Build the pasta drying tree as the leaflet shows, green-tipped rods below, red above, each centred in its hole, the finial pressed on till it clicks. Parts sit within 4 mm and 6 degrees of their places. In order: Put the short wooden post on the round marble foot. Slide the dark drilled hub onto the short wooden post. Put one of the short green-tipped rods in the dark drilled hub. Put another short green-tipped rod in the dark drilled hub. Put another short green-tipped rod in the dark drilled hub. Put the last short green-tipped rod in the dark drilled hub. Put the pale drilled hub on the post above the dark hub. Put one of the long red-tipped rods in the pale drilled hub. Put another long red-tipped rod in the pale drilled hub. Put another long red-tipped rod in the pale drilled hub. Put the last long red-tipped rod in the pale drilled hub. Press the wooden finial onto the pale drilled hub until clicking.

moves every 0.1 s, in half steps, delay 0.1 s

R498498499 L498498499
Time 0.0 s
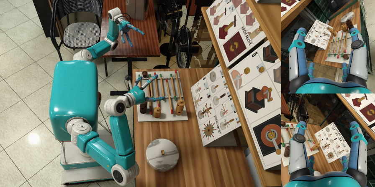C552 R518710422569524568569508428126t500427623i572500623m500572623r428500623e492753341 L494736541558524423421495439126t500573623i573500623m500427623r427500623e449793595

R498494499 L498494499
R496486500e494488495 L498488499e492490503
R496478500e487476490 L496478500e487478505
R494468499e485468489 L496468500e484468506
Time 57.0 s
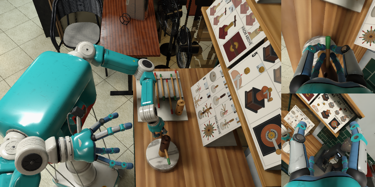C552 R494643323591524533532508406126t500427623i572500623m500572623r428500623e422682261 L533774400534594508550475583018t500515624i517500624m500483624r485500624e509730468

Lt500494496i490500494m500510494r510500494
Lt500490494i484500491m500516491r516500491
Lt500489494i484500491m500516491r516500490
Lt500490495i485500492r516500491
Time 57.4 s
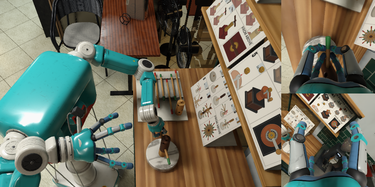C552 R494643323591524533532508406126t500427623i572500623m500572623r428500623e422682261 L533774400534594508549475583015t500514622i514500622m500485622r487500622e509730468

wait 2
L499496497
L501496494
L501496487498502499500
L502496486
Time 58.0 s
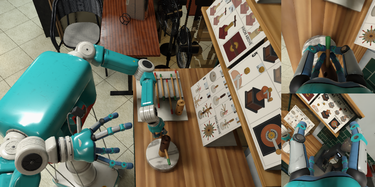C552 R494643323591524533532508406126t500427623i572500623m500572623r428500623e422682261 L533773399534594507550476583015t500514622i514500622m500485622r487500622e509730467

L501496487500500500500
hold
hold
hold
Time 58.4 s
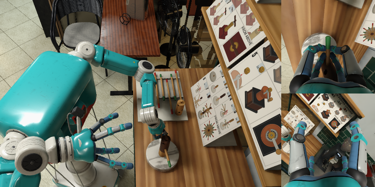C552 R494643323591524533532508406126t500427623i572500623m500572623r428500623e422682261 L533773397534594507550476583015t500514622i514500622m500485622r487500622e510729465

Lt500493496i489500494m500512494r512500494
Lt500498499i496500498m500504498r504500498
Lt500501500i501500500m500499500r499500500
Lt500502500i502500500m500498500r498500500
Lt500503500i503500500m500497500r497500500
Lt500504500i504500500m500496500r496500500
Lt500509500i509500500m500492500r491500500
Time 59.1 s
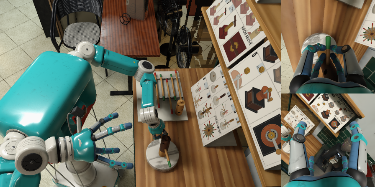C552 R494643323591524533532508406126t500427623i572500623m500572623r428500623e422682261 L533773397534594507550476583023t500518623i518500622m500482623r483500623e510729465

Lt500507500i507500500
Lm500496500
hold
Lr499500500
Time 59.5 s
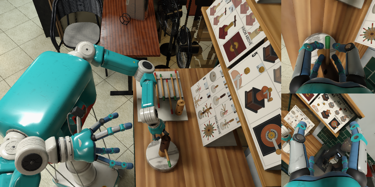C552 R494643323591524533532508406126t500427623i572500623m500572623r428500623e422682261 L533773397534594507550476583035t500525623i525500623m500476623r475500623e510729465

hold
L497494503
L488480512
L480464524e508476526
L478460538498500499500e513456543
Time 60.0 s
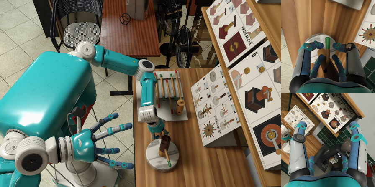C552 R494643323591524533532508406126t500427623i572500623m500572623r428500623e422682261 L531770400534594507550476583036t500525623i525500623m500476623r475500623e510727468

L480464555496500498500e511448562
L487478573489498495500e496468592
L498490591482498492500
L506498604478498490500
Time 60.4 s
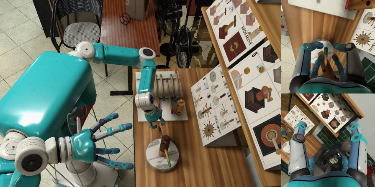C552 R494643323591524533532508406126t500427623i572500623m500572623r428500623e422682261 L530765414537593500548481585036t500525623i525500623m500476623r475500623e510720487

L508500609480498491500e441500636
L508502609484498493500
L510504610488500497500
L512504611491502500500
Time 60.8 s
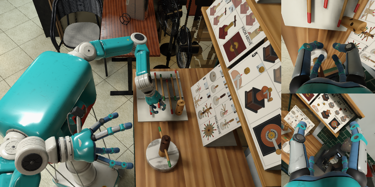C552 R493643323591524533532508406126t500427623i572500623m500572623r428500623e422682261 L532766438542590489547489588036t500525623i525500623m500476623r475500623e496717515

L512504609495502502500
L511506608498502504500
L511506608501502507500
L512508609506504511500
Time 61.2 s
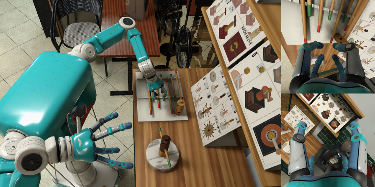C552 R493643323591524533532508406126t500427623i572500623m500572623r428500623e422682261 L535768461539591486548493587036t500525623i525500623m500476623r475500623e481705531

L512508609508506512500
L511508608509508515500
L511508608510508518500
L511510606511510520500
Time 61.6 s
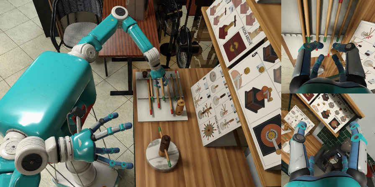C552 R493643323591524533532508406126t500427623i572500623m500572623r428500623e422682261 L538770484528595490553493584036t500525623i525500623m500476623r475500623e472695536

L509510607512512523500
L509510607512514527500
L509510603512514527500
L507510587509512524500
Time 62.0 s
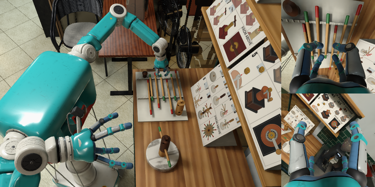C552 R493643323591524533532508406126t500427623i572500623m500572623r428500623e422682261 L540773507510599497562497578036t500525623i525500623m500476623r475500623e472695536

L504506568506510520500
L501502538503506512500
hold
hold
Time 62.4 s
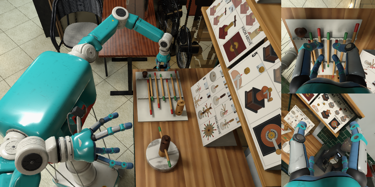C552 R493643323591524533532508406126t500427623i572500623m500572623r428500623e422682261 L540774517500600499566501575036t500525623i525500623m500476623r475500623e474697535

hold
L500498500
L501502498t500498500i498500500m500502500r502500500
L500518489i497500500m500504499r505500499
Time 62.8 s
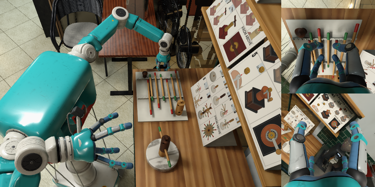C552 R493643323591524533532508406126t500427623i572500623m500572623r428500623e422682261 L540774516500600499566501575035t500524623i525500622m500476623r475500623e474697535

L500540480503500499500i498500500m500501500r502500500
L502558472t500498500i497500499m500504499r504500499
L504568467t500493498i491500497m500510497r510500497
L503562475t500499500i498500500m500502500r502500500
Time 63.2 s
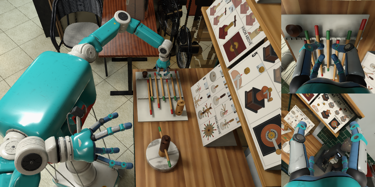C552 R493643323591524533532508406126t500427623i572500623m500572623r428500623e422682261 L541786511500600500566500575026t500521622i520500622m500481622r481500622e477705533

L500552485t500502501i502500501m500496501r496500501
L498540495i505500502m500494502r494500502
L499534497
L500520500
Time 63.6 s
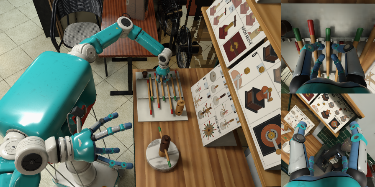C552 R493643323591524533532508406126t500427623i572500623m500572623r428500623e422682261 L541796509500600500566500575031t500522623i522500623m500478623r478500623e479711531

hold
hold
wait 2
L497496501t500496500i496500500m500504500r504500500
Lt500495500m500505500r505500500
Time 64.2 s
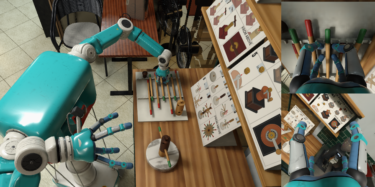C552 R494643323591524533532508406126t500427623i572500623m500572623r428500623e422682261 L541797509500600501566499575030t500522623i522500623m500478623r478500623e479712531

Lt500495500i495500500m500505500r505500500
L499496502t500495500i495500500m500505500r505500500
Lt500495500i495500500m500505500r505500500
Lt500495500i495500500m500505500r506500500
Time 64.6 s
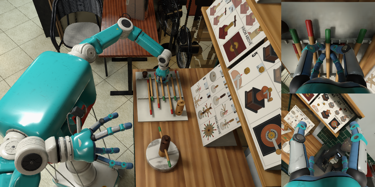C552 R493643323591524533532508406126t500427623i572500623m500572623r428500623e422682261 L541797509500600500566499575020t500516623i517500623m500483623r483500624e479712531

Lt500498499i498500499m500502499r502500499
L498498499t500493496i490500495m500511494r510500494
Lt500487493i482500490m500519489r518500489
Lt500484491i478500486m500523486r522500486
L500494500i480500487m500521487
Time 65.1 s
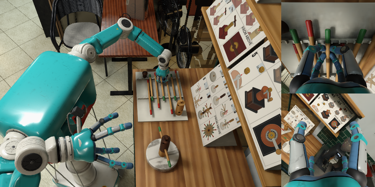C552 R493643323591524533532508406126t500427623i572500623m500572623r428500623e422682261 L541797509500600501566499575013t500513623i514500622m500486622r487500622e479712531

L500480500t500486492i480500488m500520488r520500488
L498466499i481500489
L493460490499500497500
L490460478496496494500
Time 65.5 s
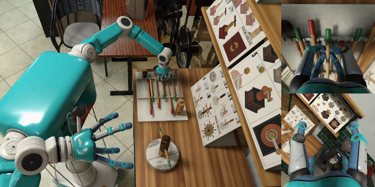C552 R494643323591524533532508406126t500427623i572500623m500572623r428500623e422682261 L540791508501600500566499575012t500513623i514500622m500487622r487500622e478708532

L479464453492490488500e486464511
L469468429488484483500
L461470412485480484500
L460470405482478487500
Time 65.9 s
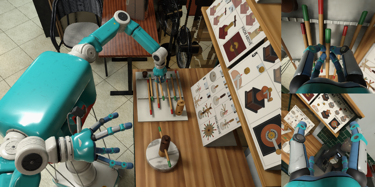C552 R493643323591524533532508406126t500427623i572500623m500572623r428500623e422682261 L535785494512599493557499582011t500513623i514500622m500488622r488500622e474701535

L460472403482478492500t500486491m500518489r518500489
L460472403483476494500
L460472403483476499500
L459474402483474503500
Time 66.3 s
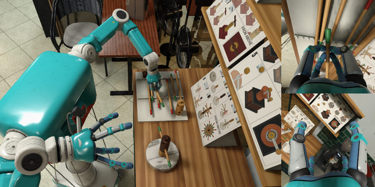C552 R493643323591524533532508406126t500427623i572500623m500572623r428500623e422682261 L526779473518597483543508590010t500512622i514500622m500488621r488500622e474701535

L459476402484474506500
L459476402487474509500
L458476404492472512500
L455476405493472515500
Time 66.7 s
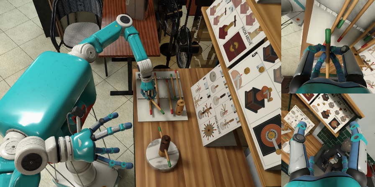C552 R493643323591524533532508406126t500427623i572500623m500572623r428500623e422682261 L517774452515596478523518596012t500513622i514500622m500487622r488500622e482709530

L451478403497472516500
L451478405502474516500i480501488m501518489r518501489
L449480404509474515500
L448480406511474514500
